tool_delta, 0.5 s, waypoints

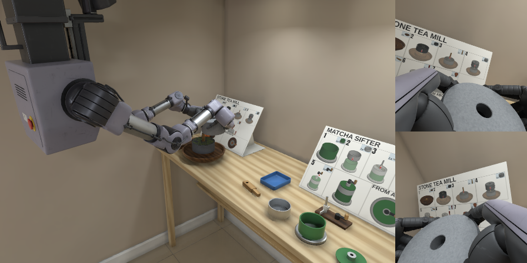R 92 477 1335, -51 57 64, 78 0 62, 96, tips 6 -24 116, 27 113 121, 5 107 125, -11 41 63, -27 38 57. L 56 478 1372, 61 58 -54, -65 -1 -76, 96, tips 5 21 118, 27 -113 121, 5 -107 125, -11 -41 62, -27 -38 57. Base. Camera 688, -1 36 93, 100 3 0

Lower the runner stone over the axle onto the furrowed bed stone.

R517501508502500498500t509519508i499488504m500495501r500499501l500500500 L521499511499500502500t511484506i499511504m500506501r500500501l500500500 B470555500
